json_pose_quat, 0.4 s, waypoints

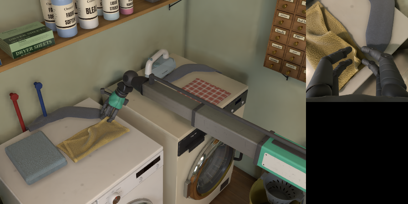R 1122 125 44, 36 41 -84, 74 -67 0, 21, tips 18 -19 146, 18 19 146, -18 20 147, -18 -20 147. Camera 73 839 1062, 57 -56 -60, -71 -70 -2
{"arm": {"position": [1.122, 0.125, 0.044], "rotation": [0.117, -0.876, -0.391, -0.257], "gripper": 0.021, "thumb": [0.018, -0.019, 0.146], "index": [0.018, 0.019, 0.146], "middle": [-0.018, 0.020, 0.147], "ring": [-0.018, -0.020, 0.147]}}

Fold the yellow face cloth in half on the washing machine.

{"arm": {"position": [1.121, 0.123, 0.058], "rotation": [0.133, -0.863, -0.385, -0.299], "gripper": 0.031, "thumb": [0.018, -0.023, 0.146], "index": [0.018, 0.023, 0.147], "middle": [-0.018, 0.024, 0.147], "ring": [-0.018, -0.023, 0.147]}}
